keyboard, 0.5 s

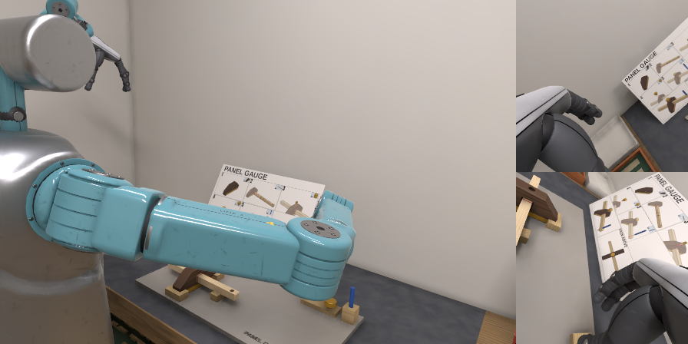R 123 444 840, 0 100 0, -30 0 95, 42, tips 15 19 125, 24 76 125, 7 76 125. L -424 19 1078, 0 100 0, -61 0 -79, 96, tips 15 12 123, 21 -106 124, 4 -106 125. Base. Camera 553, 1 23 97, 100 -4 0

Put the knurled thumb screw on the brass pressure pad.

R> d61 f20 s17 e13
